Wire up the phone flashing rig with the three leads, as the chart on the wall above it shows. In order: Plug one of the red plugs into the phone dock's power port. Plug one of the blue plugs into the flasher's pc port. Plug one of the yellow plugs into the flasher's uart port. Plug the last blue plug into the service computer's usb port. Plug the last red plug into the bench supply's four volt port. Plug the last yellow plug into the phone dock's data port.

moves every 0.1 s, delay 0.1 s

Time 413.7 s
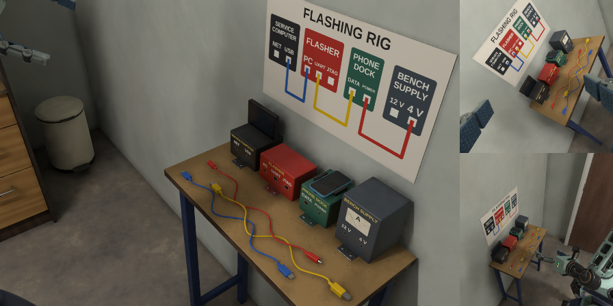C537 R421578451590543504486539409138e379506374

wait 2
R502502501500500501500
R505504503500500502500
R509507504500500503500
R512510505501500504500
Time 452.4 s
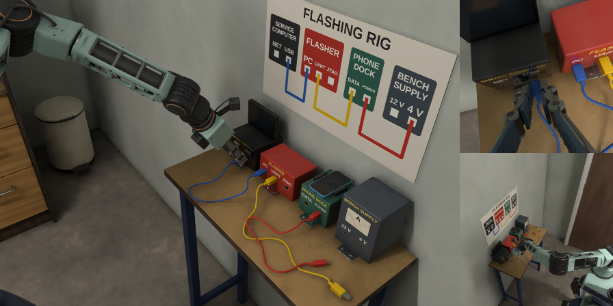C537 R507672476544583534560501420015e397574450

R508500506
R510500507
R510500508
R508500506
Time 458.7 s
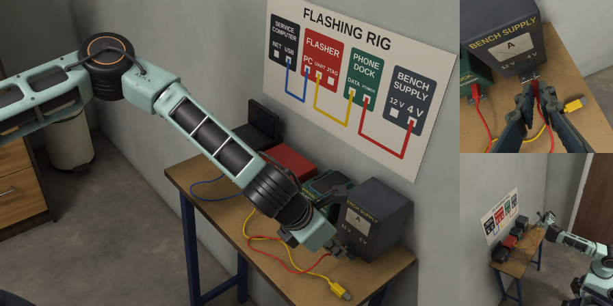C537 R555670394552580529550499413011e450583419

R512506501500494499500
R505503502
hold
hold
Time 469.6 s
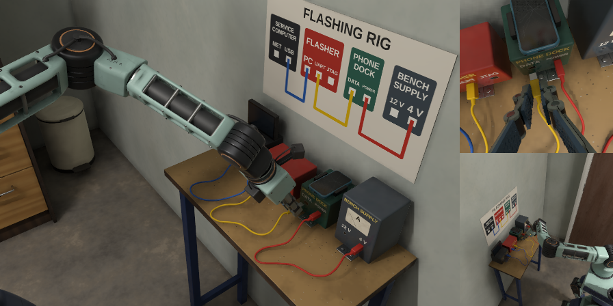C537 R537673428543584532559500419014e429586439

R505500503
R505500503
R507500505
R508500506
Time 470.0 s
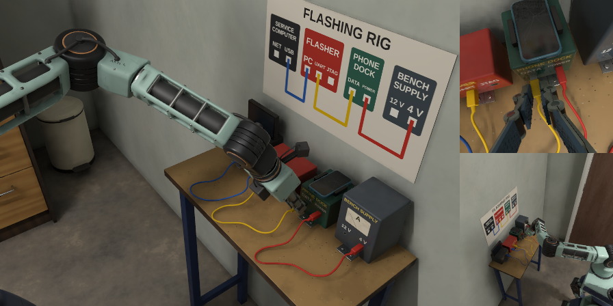C537 R540673430543584532559500419014e431587438

R510500508
R511500509
hold
R507500506
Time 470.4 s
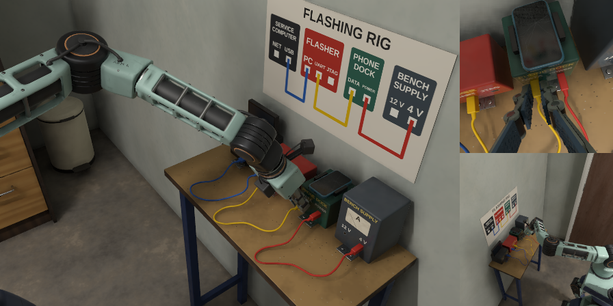C537 R542673431542585531559500419014e433587437

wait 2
R503500503
R499500500
R498500499
hold
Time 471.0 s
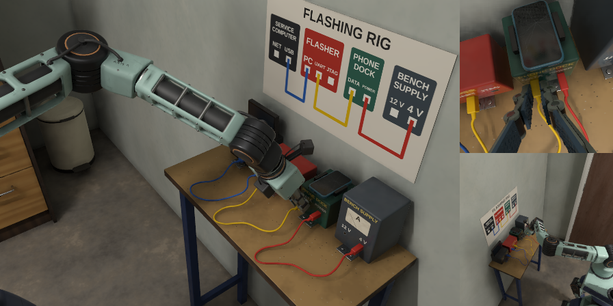C537 R541673431543584532559500419014e432587437

hold
R499499499500499500514
R498499499500499500512
hold
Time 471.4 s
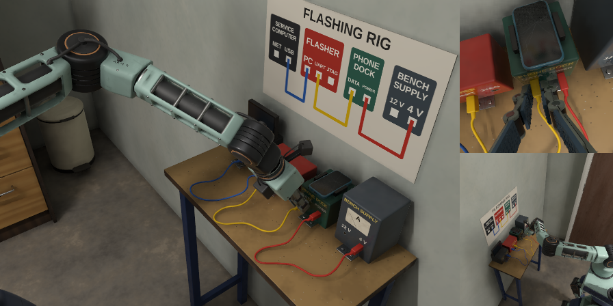C537 R541673431544584532560500420019e432587437

R500500501
R498495498
R493486494e494492503
R484471491e487483506
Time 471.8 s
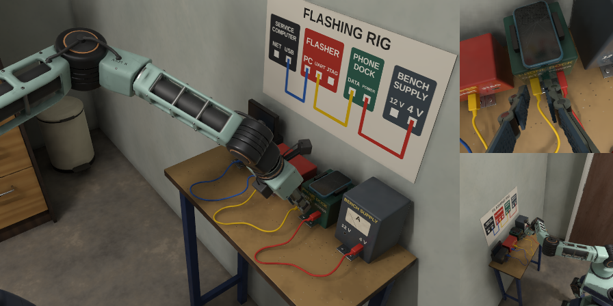C537 R540671430544584532560500420026e432586437

R474458488501500499500e477471509
R467449487502501498500e470463509
R463447489502500497500e465462508
R461448491502500497540e463463505
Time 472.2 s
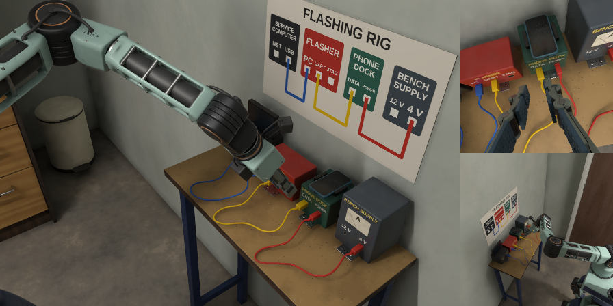C537 R526649425547581534559500419026e418571442

R459447491503500497540e460462502
R463452492503500497540e463467500
R473464494502499498540
R484478497501499499500
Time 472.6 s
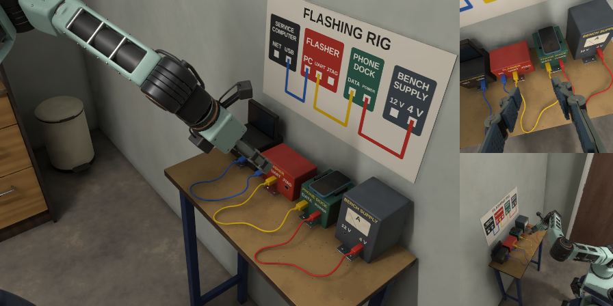C537 R512631422551577537559500419060e405559443

R493491499
hold
hold
hold
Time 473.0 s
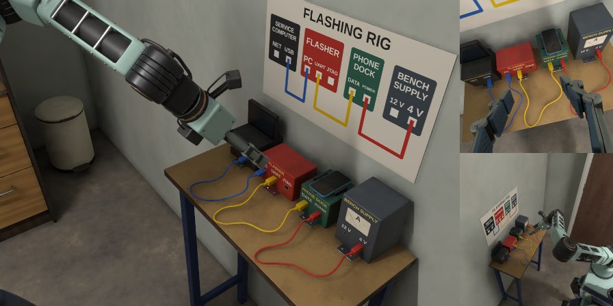C537 R509627422552577538559500420080e401555442

hold
hold
hold
hold
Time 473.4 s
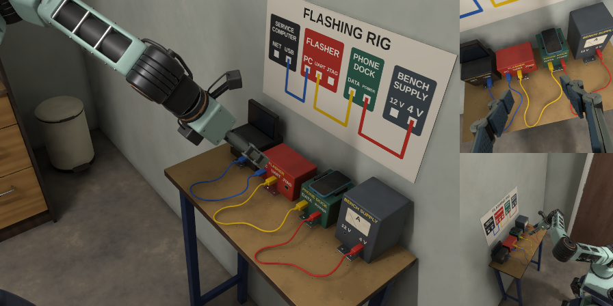C537 R509627422551577538559500420080e401555442

hold
hold
hold
hold
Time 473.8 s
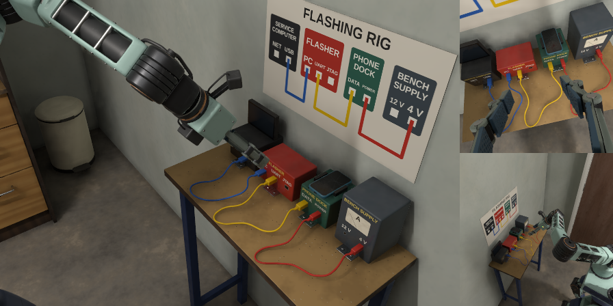C537 R509627422551577538559500420080e401555442

done
